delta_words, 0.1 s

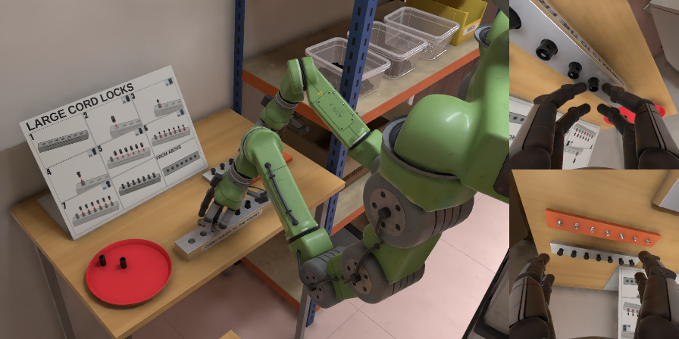R 58 838 1144, -33 92 21, -53 0 -85, 126, tips 18 -74 147, 18 74 147, -18 74 147, -18 -74 147. L -70 888 881, -45 89 0, -1 0 -100, 21, tips 18 18 147, 18 -18 147, -18 -13 146, -18 13 146. Base. Camera 943, 3 64 77, 100 -4 0

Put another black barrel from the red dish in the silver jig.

R right 0 L left 1 up 12 open 2t500502500i500499500m500495500r500506500 B500500500
